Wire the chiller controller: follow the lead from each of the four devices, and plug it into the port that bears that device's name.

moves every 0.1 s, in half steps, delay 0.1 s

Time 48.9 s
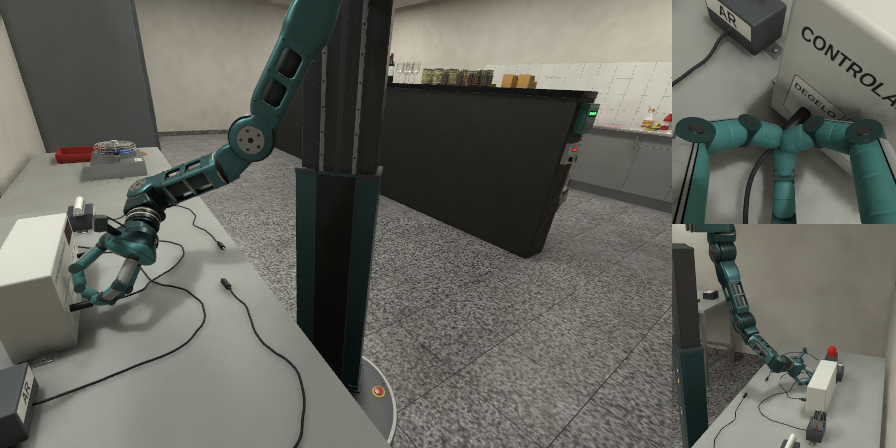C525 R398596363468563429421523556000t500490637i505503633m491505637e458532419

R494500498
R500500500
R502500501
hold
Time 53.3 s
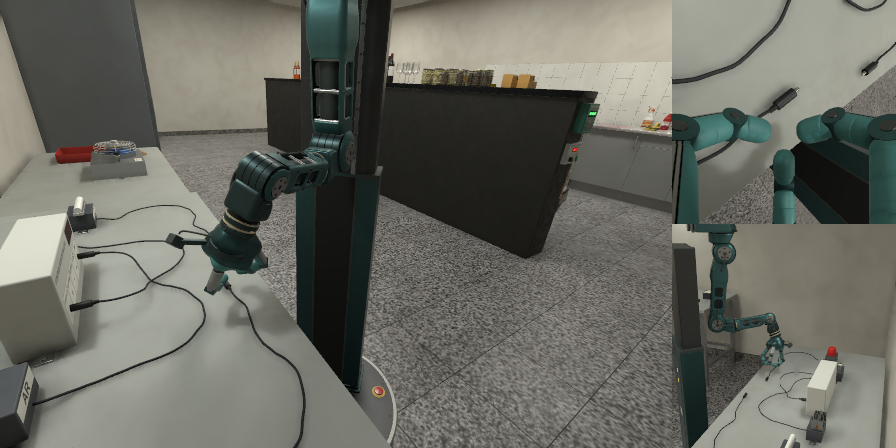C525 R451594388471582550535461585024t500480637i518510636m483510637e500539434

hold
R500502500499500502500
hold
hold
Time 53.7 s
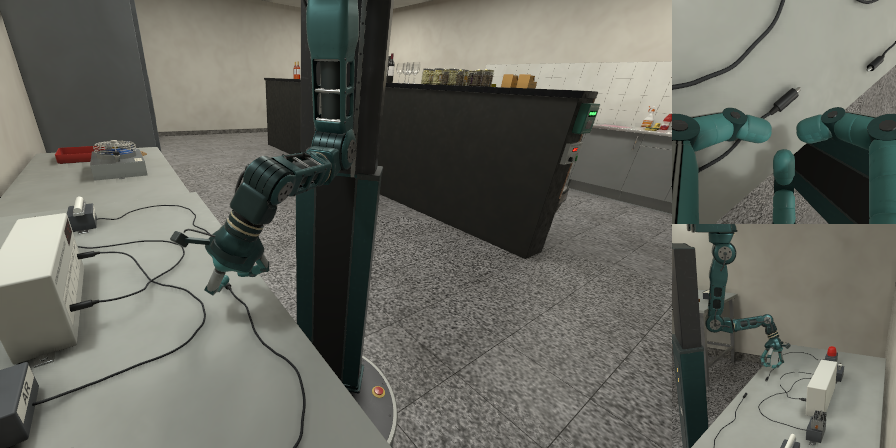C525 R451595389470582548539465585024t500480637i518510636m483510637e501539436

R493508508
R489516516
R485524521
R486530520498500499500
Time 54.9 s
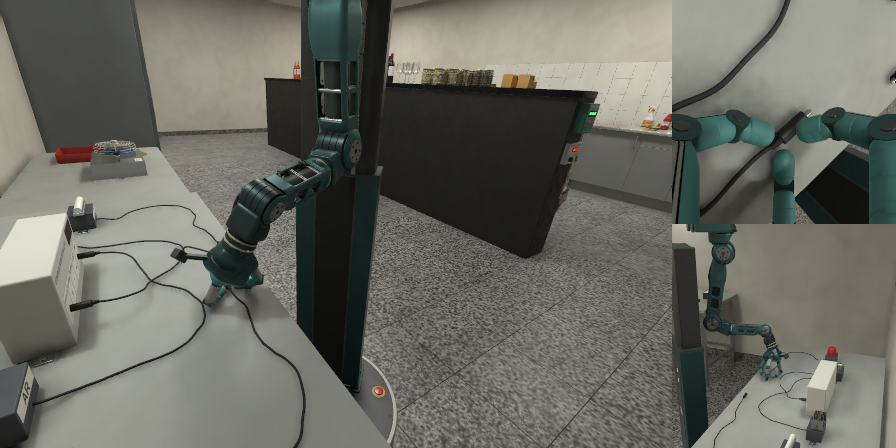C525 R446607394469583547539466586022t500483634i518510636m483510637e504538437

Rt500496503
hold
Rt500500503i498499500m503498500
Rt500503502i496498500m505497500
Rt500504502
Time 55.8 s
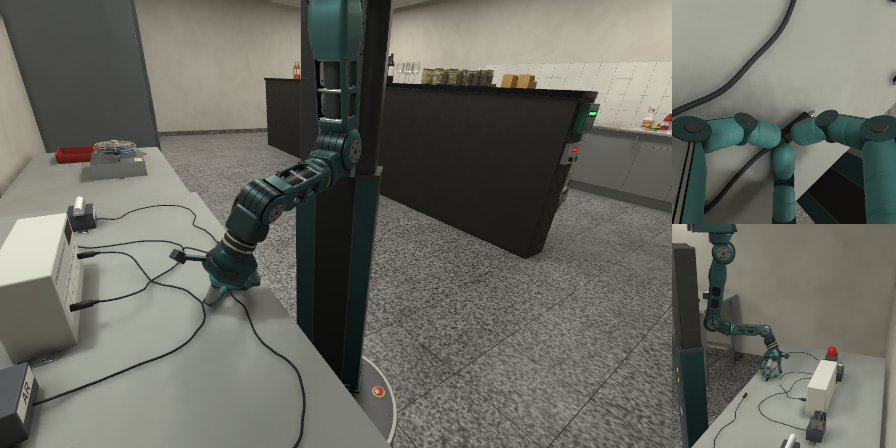C525 R446607393470583546538466586010t500488636i513508637m489507637e504538437

Rt500499500i499500499m502499498
Rt500502498i497498498m505497496
Rt500505495i494497496m507496493
Rt500506495i493496495m509495492
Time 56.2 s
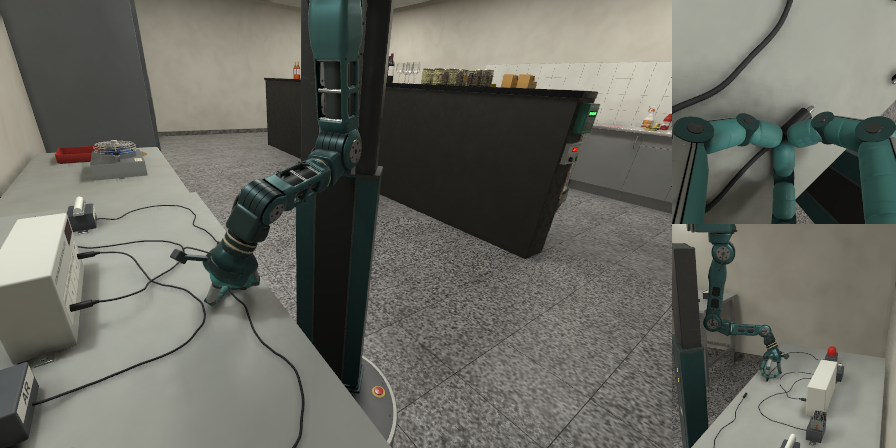C525 R446607394470583547538466586006t500489636i510506635m490506637e504538437

R502498504i494497497
R502490504t500506496i495497498m509495493
R500480503t500505497i498499499m508496494
R500474500t500504498i499499500m506496496
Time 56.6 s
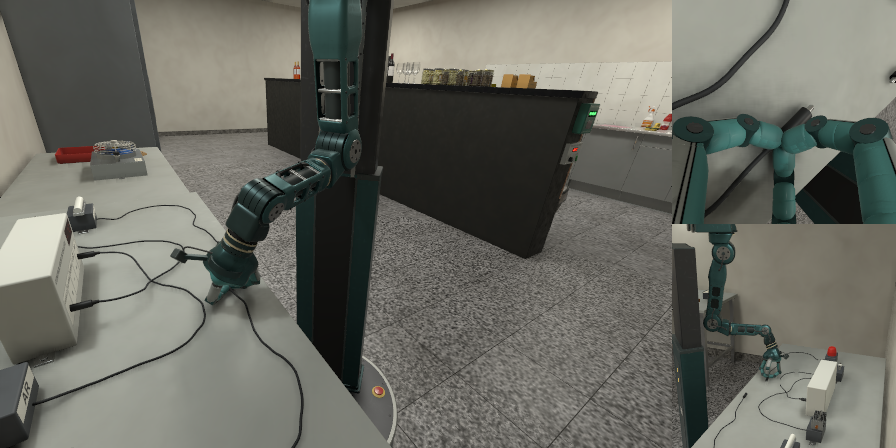C525 R446606394470583547538465585002t500490636i506503632m491505636e504538437

R500470500
R501472498
R500484500t500505497m507496495
hold
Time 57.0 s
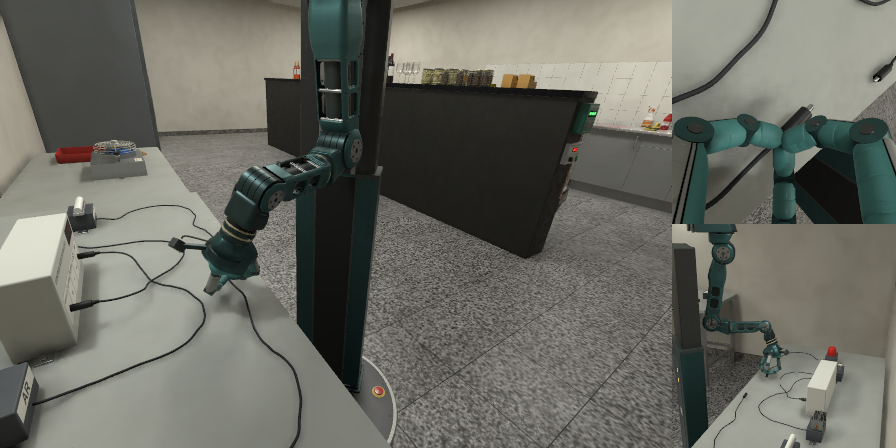C525 R446601394470583547538465585002t500490636i506504633m491505637e504538438

hold
hold
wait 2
R498498499
hold
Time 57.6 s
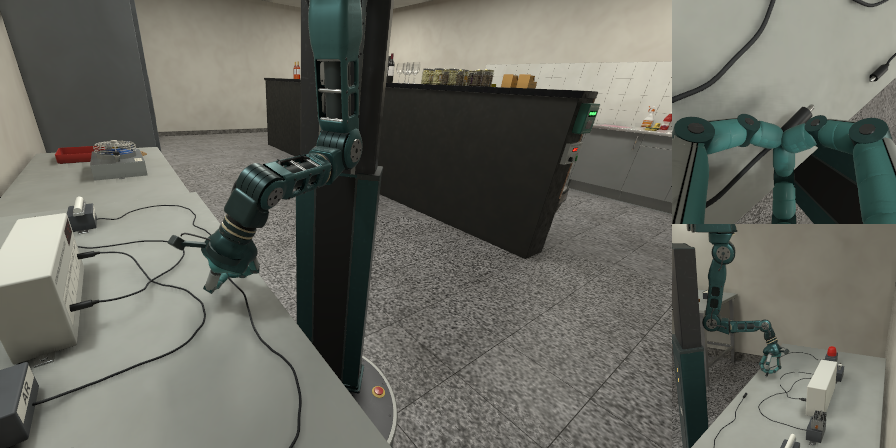C525 R446600394470583548538464585002t500490636i506504633m491505637e504538438

R498500499
hold
hold
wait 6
R496490499504496495500t500506496i497498498m509495493
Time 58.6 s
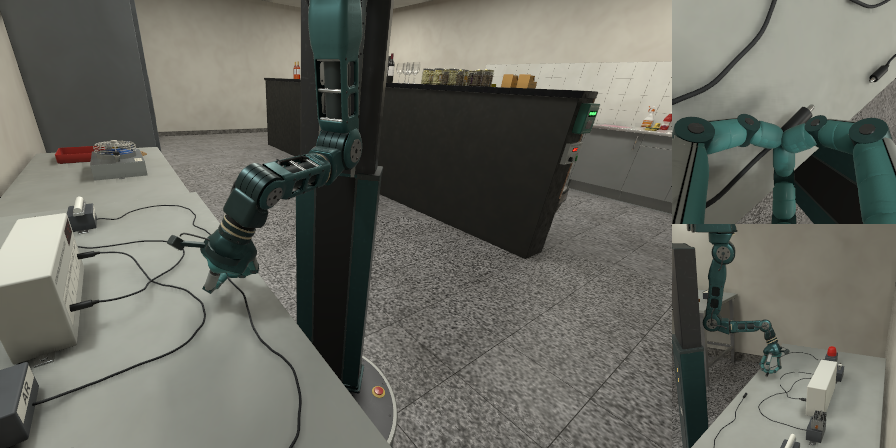C525 R446600394470583548538464585002t500490636i506504633m491505637e504538437

R491482498508492491500t500510493i492496494m513492489
R482480493513484485500t500512491i490494492m516491486
R475482492518476476500
R464484490516466469500
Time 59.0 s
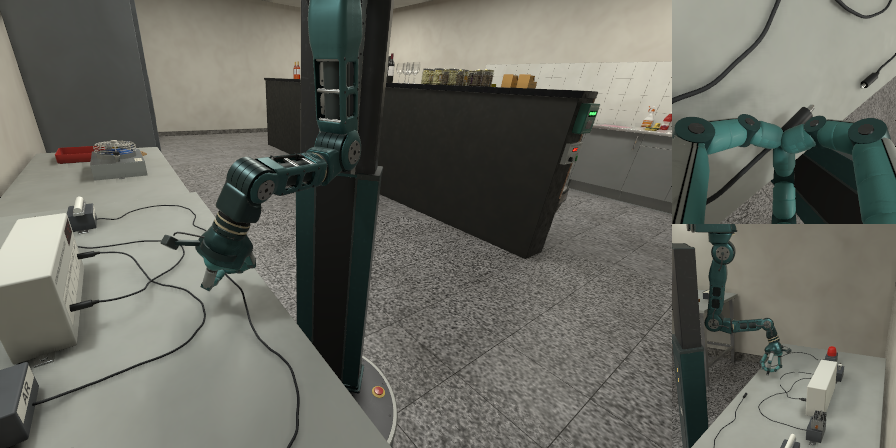C525 R444597394472582550530458585001t500490636i505503633m491505637e503539434

R455486488511460465500t500513491i489494491m517490485
R451488487501458464500t500514489i488493489m519489483
R448490487495456466500t500516488i486492487m521488480
R447494489486454470500t500517487i485491486m522487479
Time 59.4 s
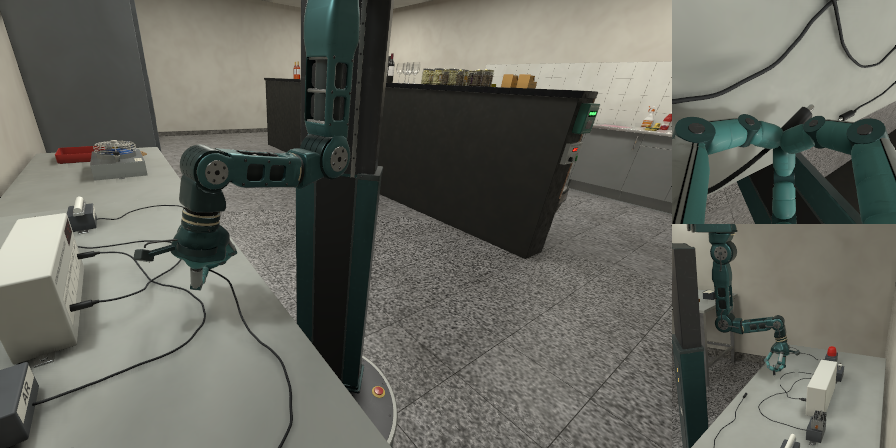C525 R436594391479584550495448585001t500490636i505503633m491505637e495540423

R448496487478454473500
R449496488471456478500
R448498490463458484500t500517486i484491485
R448500490458462490500m523487478
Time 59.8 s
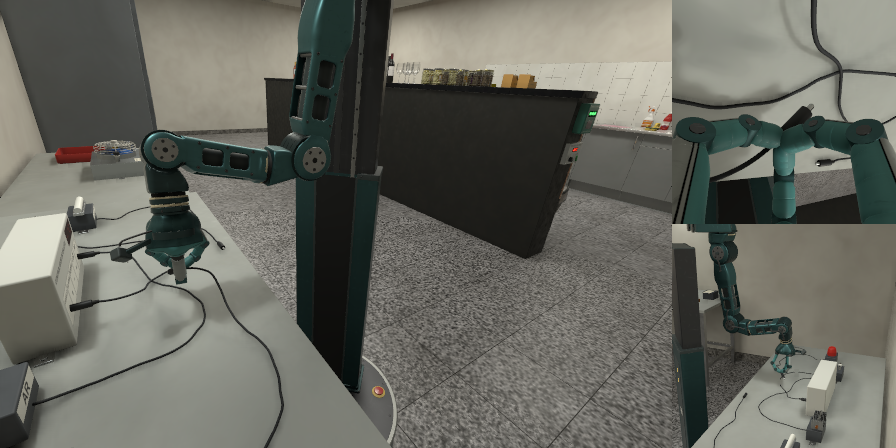C525 R425593388482594530457465583000t500490637i505503633m491505637e485539417

R449502488456464496500t500516487i486492486m521488480
R451502490454468505500t500513491i489494491m517490485
R452504491451472511500
R454506489450476515500t500513490
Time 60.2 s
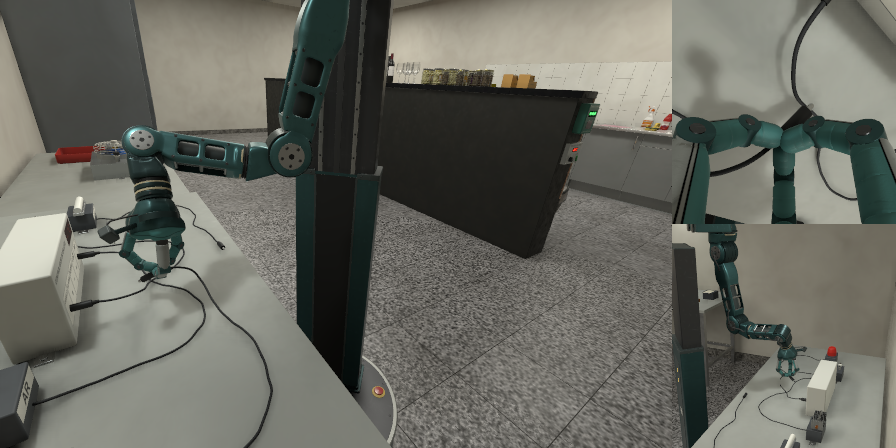C525 R414594384482598494435493576000t500490637i505503634m491505638e476538418

R455506488449478520500m518490484
R458508488451482524500
R459510489454486526500
R467510490462492526500
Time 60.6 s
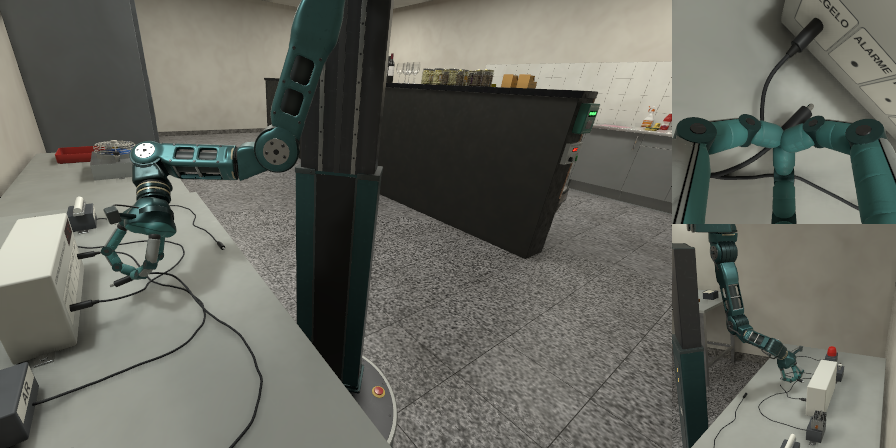C525 R404595381474586455423510564000t500490637i505503634m491505638e470536422

R472506489471496522500
R479506490480498517500
R484504491488498511500
R491504495495500506500
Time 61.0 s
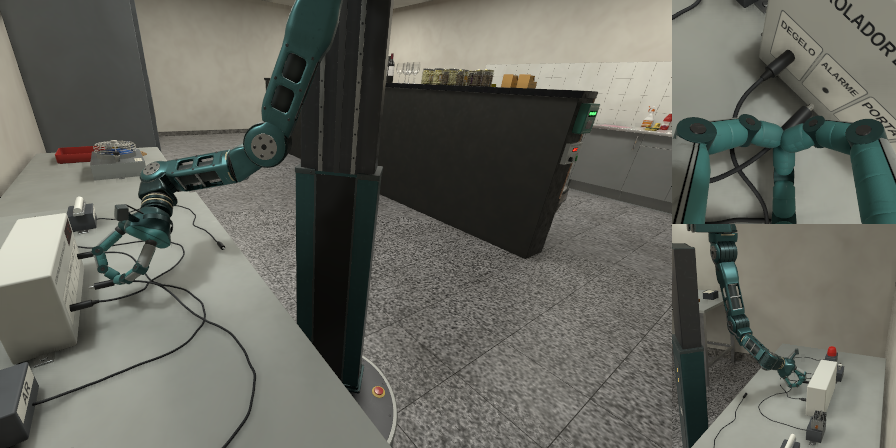C525 R397596378464568436419512558000t500490637i505503634m491505638e465535424

hold
hold
hold
hold
hold
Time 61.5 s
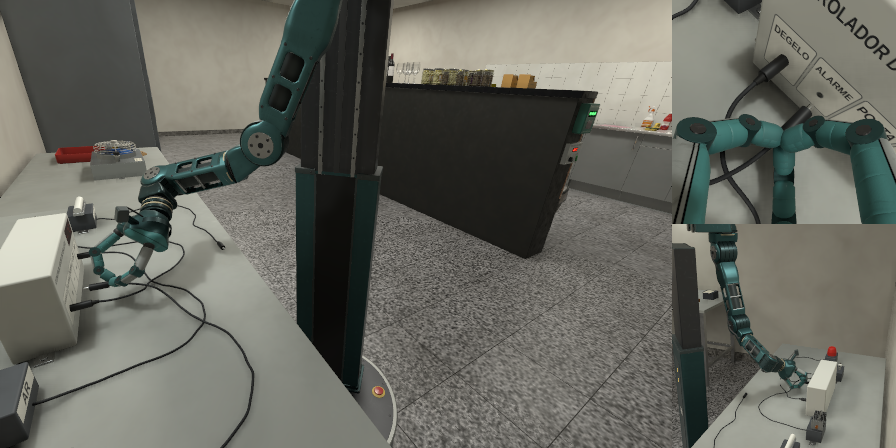C525 R396596377462566435419511558000t500490637i505503634m491505638e464534424

hold
hold
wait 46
R497498497502498494500
R492498493505496491500
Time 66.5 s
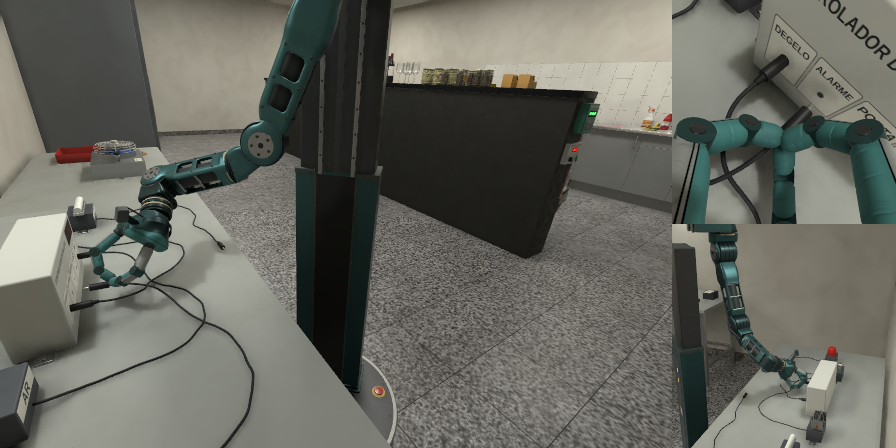C525 R396596378462566435419511558000t500490637i505503634m491505638e464534424

R490500494505496491500
R490500494502496494500
R491500495501498496500
R492500493
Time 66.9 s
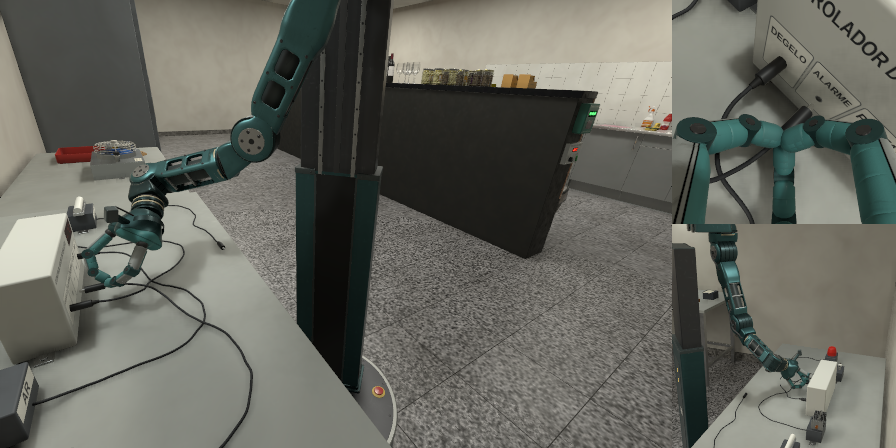C525 R395596376468570436418514556000t500490637i505503634m491505638e459532423

R494500495
R491498495
R491498495
R491500495
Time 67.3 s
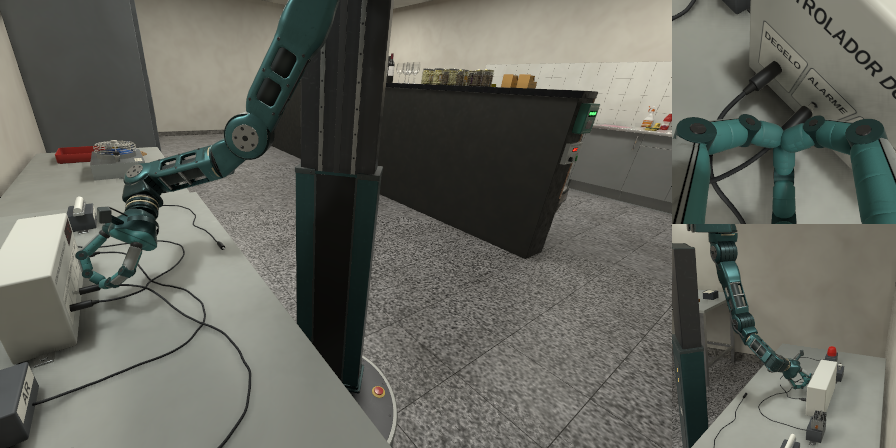C525 R393596375469570436418514556000t500490637i505503634m491505638e456530423

R490500494
R487498491t500515488i487492488m520489482
R484496489t500517487i485491486m521488480
R482496487t500518485i484490484m523487477
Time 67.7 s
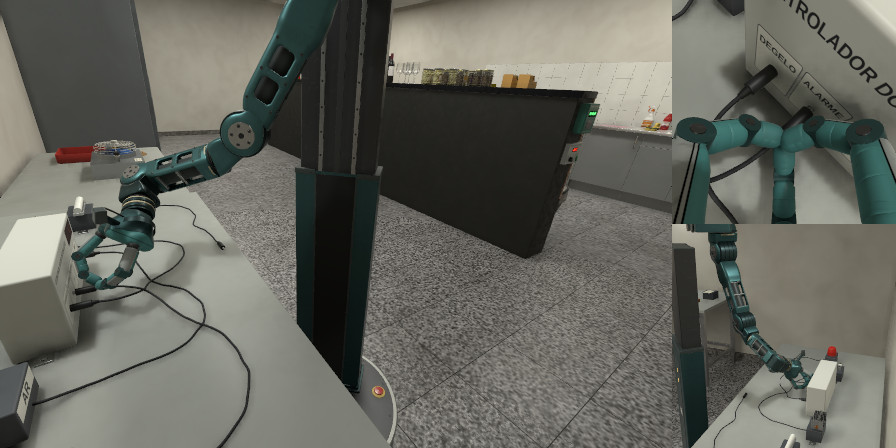C525 R392596374469570436418515556000t500490637i505503634m491505638e454529422

R480496486
R479496485500500503500
hold
hold
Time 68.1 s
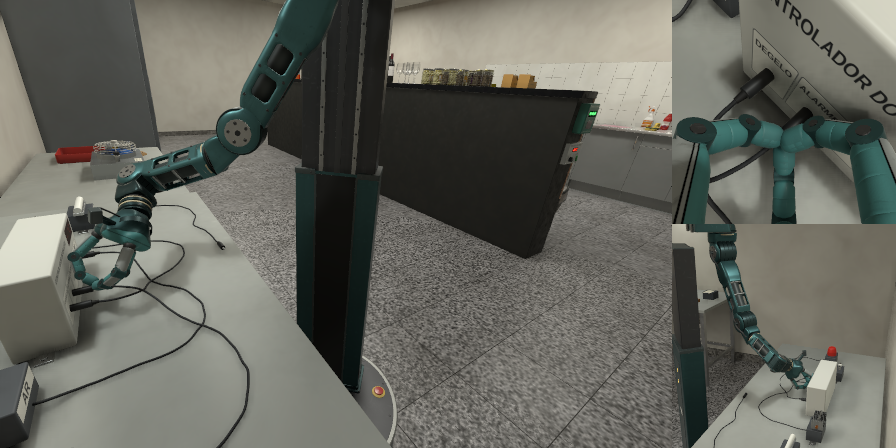C525 R391596374470571436418515556000t500490637i505503634m491505638e452528422

R479496485
hold
R480496486
R485496490
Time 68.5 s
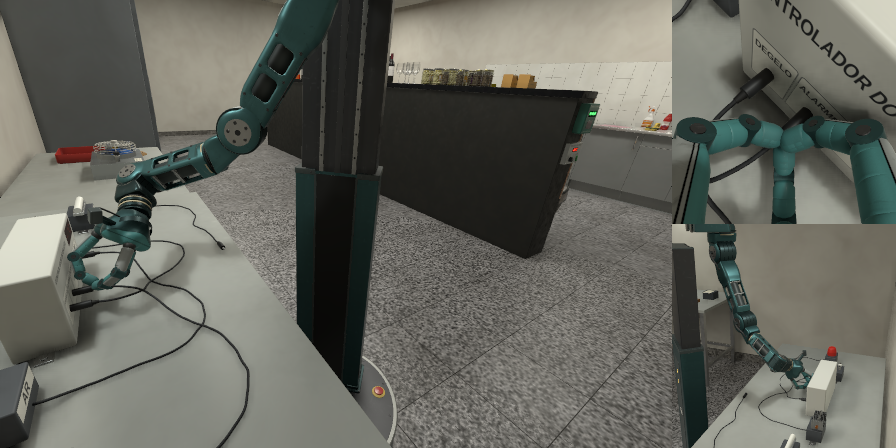C525 R391596374470571436418515556000t500490637i505503634m491505638e452528422

R492498493
R500498497
R504500501
R507500501
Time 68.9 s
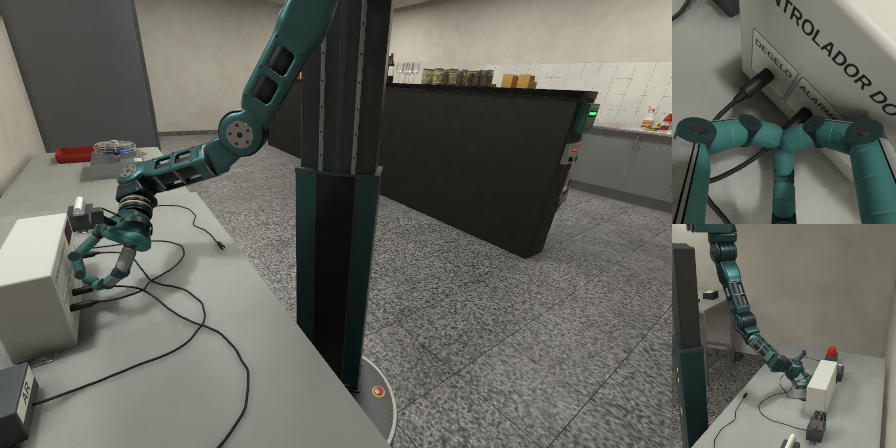C525 R391596374469570436418514556000t500490637i505503634m491505638e454529422

Rt500517487i485491486m522488480
Rt500517486i484491485m522487478
Rt500518485i483490483m523487476
Rm523487476
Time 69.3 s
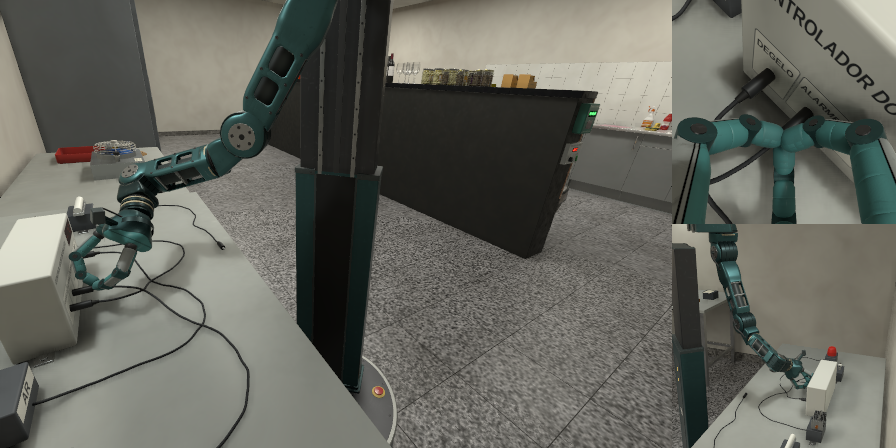C525 R391596374468570436418514556000t500491638i505503634m491505638e455530422

Rt500512489i489494489m517490483
R506500505t500501495i500500497m504497493
R515496510t500493499i509505502m495503498
R525492516500500500500t500499499i504502502m499500498
R520482523502498507500t500494501i508504503m494503501
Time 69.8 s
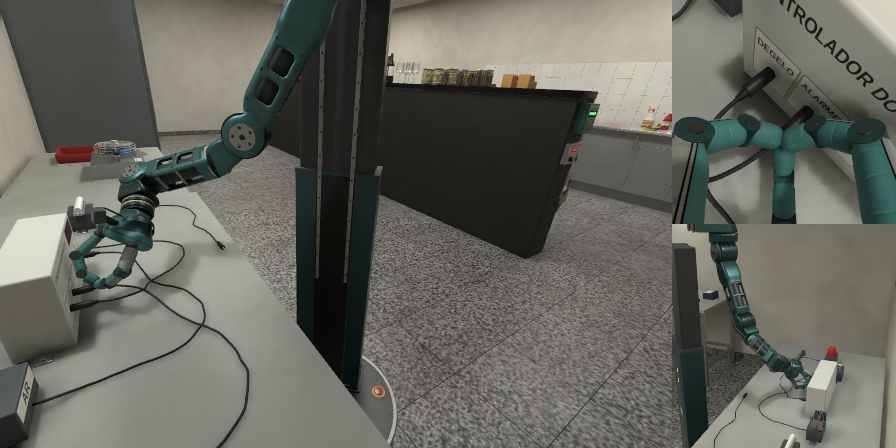C525 R392596375469570436418514556002t500489635i506504633m492505636e456531422

R512476529507490516500t500493501i508505502m493504501
R499478541513478527500
R490484555518470537500i505503500m495503500
R488492566522464539500
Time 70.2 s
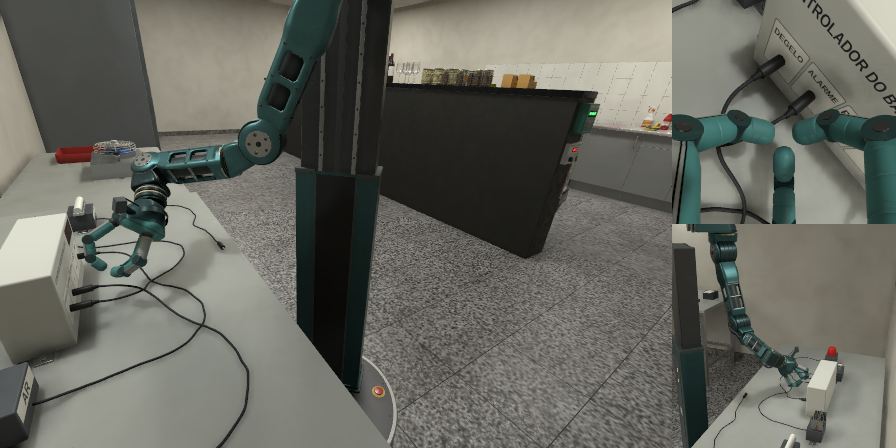C525 R395592381465569437413501549020t500481637i516509637m485509636e463534424

R493498570523460538500
R497500574523456535500
R502504575521454531500
R506508576520452525500
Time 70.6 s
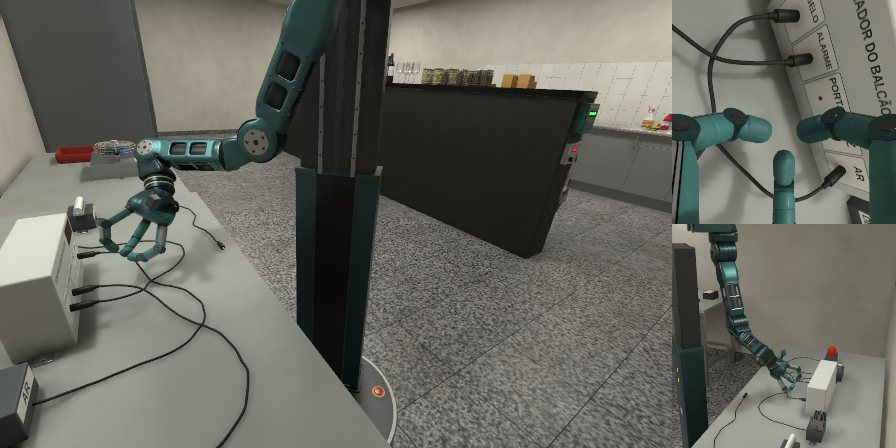C525 R393591396464569437407470521024t500480637i518510636m482510636e462533427

R512512576520452523500
R517512578520450517500
R523512580520450514500
R528510582519450508500
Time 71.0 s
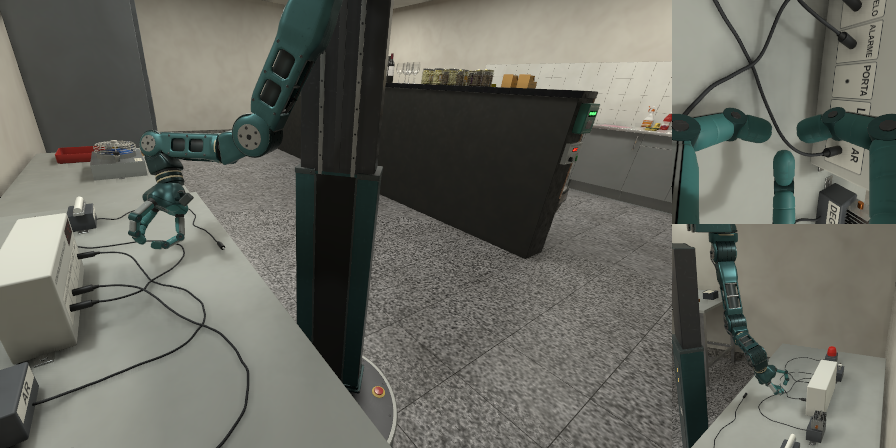C525 R396593413475572436413454482024t500480637i518510636m482510636e458531432

R533512581517450504500
R538510582517450499500
R540508582515452495500
R546506579513452490500
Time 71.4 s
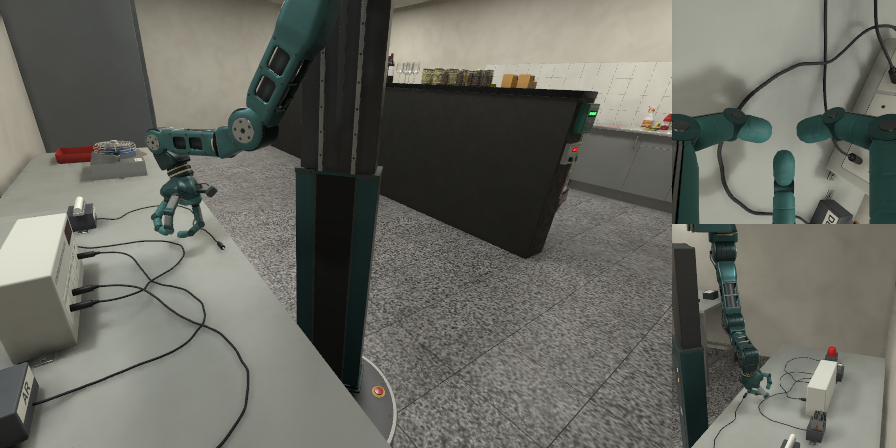C525 R403596430495579439428455447024t500480637i518510636m482510636e455529436

R548504576513452488500
R549500563510458485500
R543498548509466484500
R533502529506474487500
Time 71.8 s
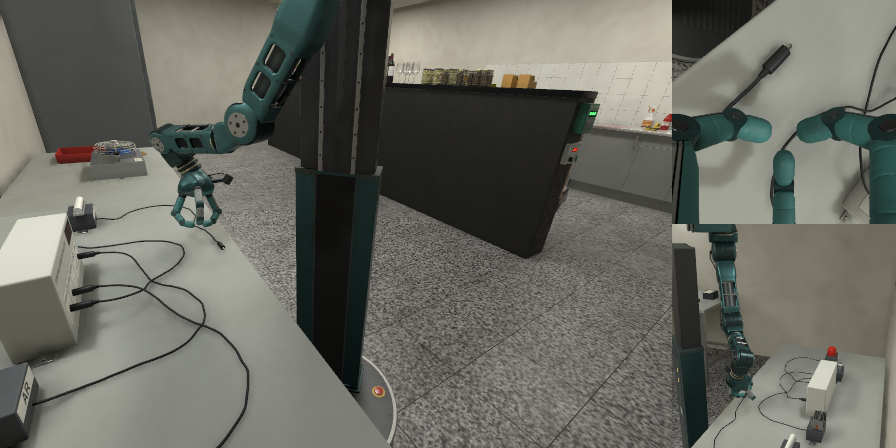C525 R414596447521583449447466423024t500480637i518510636m482510636e452527440

R526504512503482490500
R514504502
R506502500501498498500
hold
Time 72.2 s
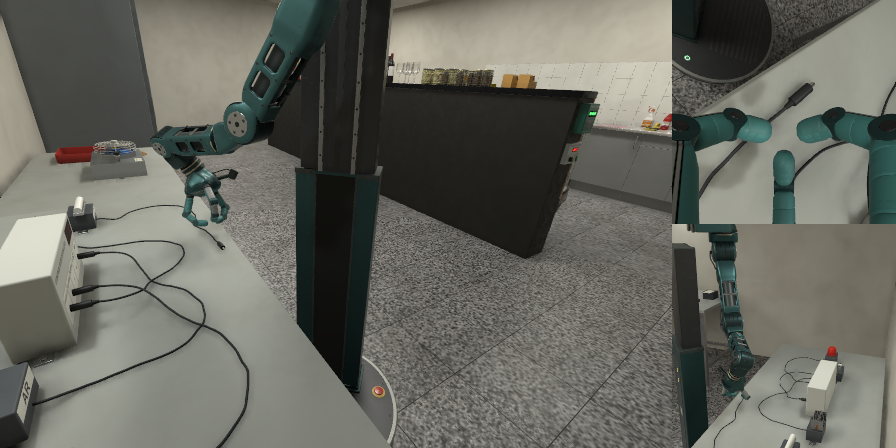C525 R420597451534583455455472415024t500480637i518510636m482510636e452527439

hold
R509506487
R518514473
R521520466
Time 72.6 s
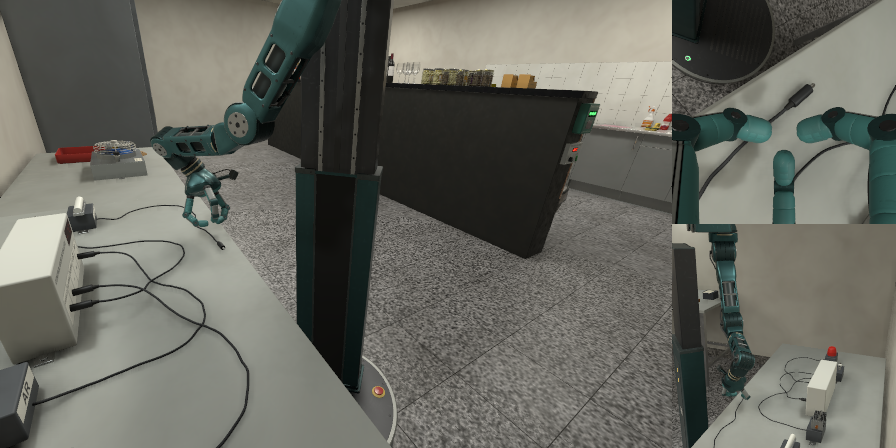C525 R421597450534583455456472415024t500480637i518510636m482510636e453527439

R521524466
R519528472
R513528482
R509526489
